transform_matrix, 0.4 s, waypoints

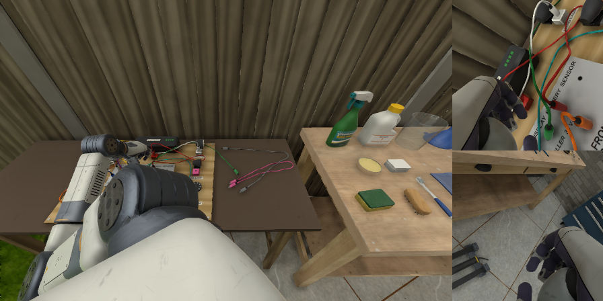R 392 -471 1092, 0 0 -100, 100 0 0, 6, tips 18 32 106, 18 62 108, 7 44 74, -10 40 66, -22 39 59. L 49 678 904, -11 17 -98, -83 -56 0, 12, tips 17 -28 106, 17 -66 107, 6 -43 74, -10 -40 66, -22 -39 59. Base. Head 58 43. Camera 93 70 1448, 38 62 -69, 85 -52 0
right matrix: 0.001 1.000 -0.005 0.392 1.000 -0.001 -0.003 -0.471 -0.003 -0.005 -1.000 1.092; gripper: 0.006; thumb: 0.018 0.032 0.106; index: 0.018 0.062 0.108; middle: 0.007 0.044 0.074; ring: -0.010 0.040 0.066; little: -0.022 0.039 0.059
left matrix: 0.549 -0.829 -0.110 0.049 -0.811 -0.560 0.171 0.678 -0.203 -0.004 -0.979 0.904; gripper: 0.012; thumb: 0.017 -0.028 0.106; index: 0.017 -0.066 0.107; middle: 0.006 -0.043 0.074; ring: -0.010 -0.040 0.066; little: -0.022 -0.039 0.059
base: 0.000 0.000 0.000
head: 1.020 0.759

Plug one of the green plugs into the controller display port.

right matrix: 0.001 1.000 -0.004 0.392 1.000 -0.001 0.000 -0.471 0.000 -0.004 -1.000 1.092; gripper: 0.007; thumb: 0.018 0.031 0.106; index: 0.018 0.062 0.107
left matrix: 0.548 -0.829 -0.111 0.049 -0.811 -0.559 0.172 0.678 -0.205 -0.004 -0.979 0.872; gripper: 0.011; thumb: 0.017 -0.027 0.106; index: 0.017 -0.065 0.107; middle: 0.006 -0.044 0.074; ring: -0.010 -0.041 0.066; little: -0.021 -0.039 0.059
base: 0.000 0.000 0.001
head: 1.018 0.759
